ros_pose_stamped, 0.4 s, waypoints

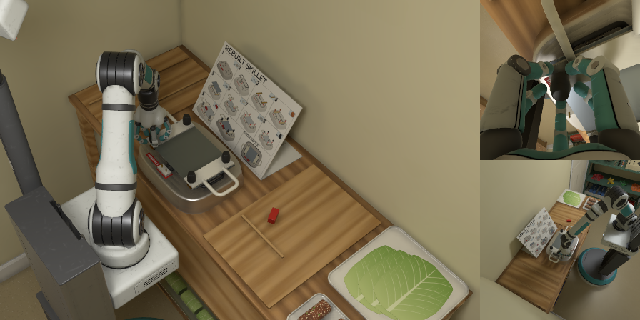R 415 404 114, 0 -1 -100, 17 -99 1, 42, tips 0 -29 146, 26 -10 146, 18 22 146, -16 25 146, -28 -8 146. Base. Camera -269 -794 1556, 44 49 -75, 77 -64 4
pose: {position: {x: 0.4152, y: 0.4036, z: 0.1136}, orientation: {x: 0.996, y: 0.085, z: 0.000, w: 0.003}}
gripper: {position: 0.0419}
thumb: {thumb_x: 0.0000, thumb_y: -0.0287, thumb_z: 0.1462}
index: {index_x: 0.0263, index_y: -0.0103, index_z: 0.1458}
middle: {middle_x: 0.0184, middle_y: 0.0224, middle_z: 0.1456}
ring: {ring_x: -0.0158, ring_y: 0.0246, ring_z: 0.1455}
little: {little_x: -0.0282, little_y: -0.0077, little_z: 0.1456}
base: {forward: 0.0000, left: 0.0000, turn_left: 0.000}

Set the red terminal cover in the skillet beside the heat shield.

pose: {position: {x: 0.4157, y: 0.4012, z: 0.1470}, orientation: {x: 0.996, y: 0.085, z: 0.000, w: 0.003}}
gripper: {position: 0.0524}
thumb: {thumb_x: 0.0000, thumb_y: -0.0352, thumb_z: 0.1463}
index: {index_x: 0.0342, index_y: -0.0109, index_z: 0.1465}
middle: {middle_x: 0.0208, middle_y: 0.0292, middle_z: 0.1463}
ring: {ring_x: -0.0207, ring_y: 0.0292, ring_z: 0.1463}
little: {little_x: -0.0339, little_y: -0.0107, little_z: 0.1461}
base: {forward: 0.0000, left: -0.0001, turn_left: 0.000}
